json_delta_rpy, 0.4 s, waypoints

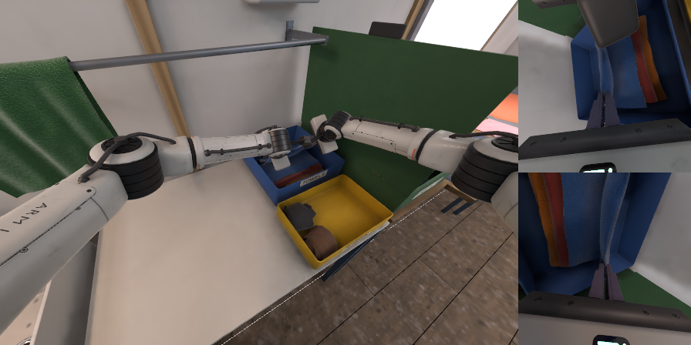R 771 -224 918, 69 1 -72, 68 36 65, 5. L 687 -61 923, 70 -6 -71, -68 -35 -64, 3. Base. Head 0 45. Camera 151 0 1358, 71 0 -71, 0 -100 0

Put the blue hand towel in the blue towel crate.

{"right": {"position": {"x": -31.6, "y": -17.4, "z": -28.9}, "rotation": {"roll": -3.7, "pitch": 7.3, "yaw": -0.1}, "grip": 0.00}, "left": {"position": {"x": -31.7, "y": -17.0, "z": -30.3}, "rotation": {"roll": -3.4, "pitch": 6.4, "yaw": -0.2}, "grip": 0.00}, "head": {"pan": 0.1, "tilt": 0.0}}
